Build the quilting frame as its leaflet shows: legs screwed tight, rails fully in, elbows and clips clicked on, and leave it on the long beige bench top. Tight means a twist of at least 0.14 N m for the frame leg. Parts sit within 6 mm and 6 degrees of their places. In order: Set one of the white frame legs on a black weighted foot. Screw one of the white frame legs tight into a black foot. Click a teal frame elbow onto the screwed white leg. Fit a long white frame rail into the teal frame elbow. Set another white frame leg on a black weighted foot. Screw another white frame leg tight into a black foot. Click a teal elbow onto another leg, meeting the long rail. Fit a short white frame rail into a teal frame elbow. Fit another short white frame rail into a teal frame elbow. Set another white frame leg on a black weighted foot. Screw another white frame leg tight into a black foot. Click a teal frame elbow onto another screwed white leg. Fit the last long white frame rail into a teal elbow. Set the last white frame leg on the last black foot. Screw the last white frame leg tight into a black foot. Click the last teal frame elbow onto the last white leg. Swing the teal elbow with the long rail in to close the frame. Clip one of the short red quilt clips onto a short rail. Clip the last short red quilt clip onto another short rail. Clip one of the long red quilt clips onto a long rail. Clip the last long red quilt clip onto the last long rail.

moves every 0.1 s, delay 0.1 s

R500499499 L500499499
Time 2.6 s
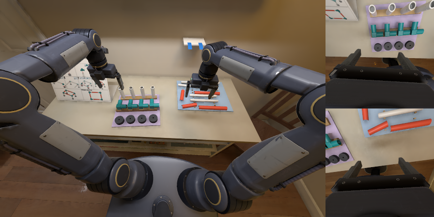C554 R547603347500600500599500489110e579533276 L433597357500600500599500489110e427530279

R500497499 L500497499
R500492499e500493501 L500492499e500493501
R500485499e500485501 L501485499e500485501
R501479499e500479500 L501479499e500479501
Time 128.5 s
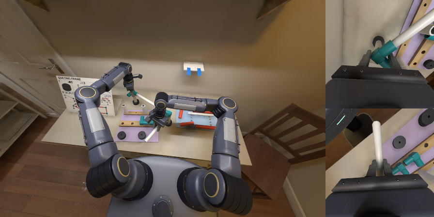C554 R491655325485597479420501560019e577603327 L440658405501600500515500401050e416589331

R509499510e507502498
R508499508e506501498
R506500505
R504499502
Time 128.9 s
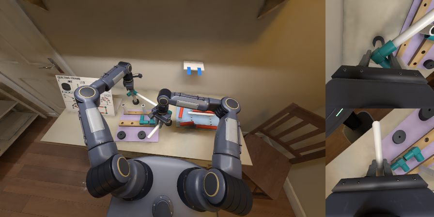C554 R494654329485597479420500560019e580603326 L440657405501600500515500401050e416588331

hold
hold
hold
R501501499 L501499499500500501516
R500501498500500500519 L501497499
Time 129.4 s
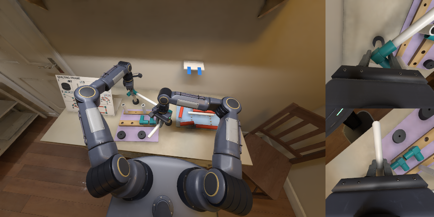C554 R495653329485597479420500560019e580603326 L440656405501600500515500401050e416588331

L501489498
R501499498 L502481498
R502491500 L504475498500499500500
R506483502500501500500 L508473496499496500497
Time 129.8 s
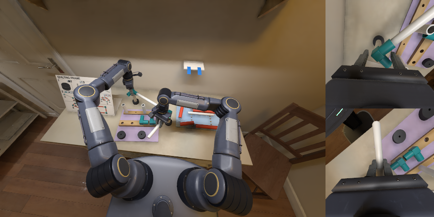C554 R494653329485597479420500560019e580603326 L440653405500600500515500401066e417586331

R515479502501505499500 L518482493498490500500
R525480500501510498500e523488490 L528493490497484501496
R535487497500514498500e532491485 L533501489496482501500
R541494495500517497500e537493481 L534504488496482501500
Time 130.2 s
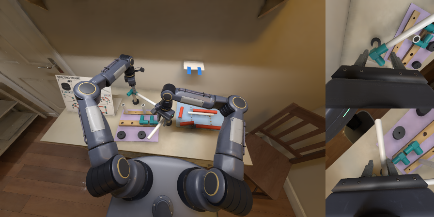C554 R500646330485597481425501566038e585597324 L447645403500600497529498404066e420582331

R543496493500518497500e539493477 L534505488496482500500
R542496493500518497500e537493475 L534504489496482500496
R542497494500518496500e535492473 L534505489496482501500
R543497494500518496500e534491470 L534505488496481501500
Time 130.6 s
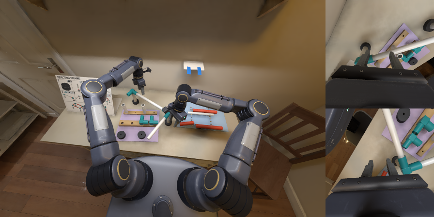C554 R518644328484598485444503583038e602594314 L462647399501600491553492416058e426582334

R542497493500517497500e533491467 L533504488496482500500
R542497493500518497500e529491466 L534504489496482500496
R542497494500518496500e527491465 L533505489496482501500
R542497494500518496500e524491464 L532505489496481501500
